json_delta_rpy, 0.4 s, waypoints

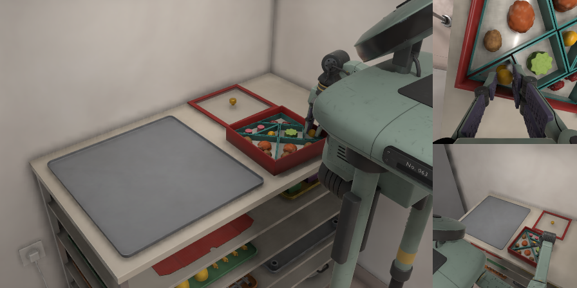R 585 -279 59, 10 13 -99, 95 29 14, 24. Base. Camera -276 750 868, 67 -49 -55, -59 -81 -1

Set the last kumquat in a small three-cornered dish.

{"arm": {"position": {"x": -0.1, "y": 0.1, "z": -10.5}, "grip": 0.19}, "base": {"forward": 0.1, "left": 0.1, "turn_left": 0.0}}
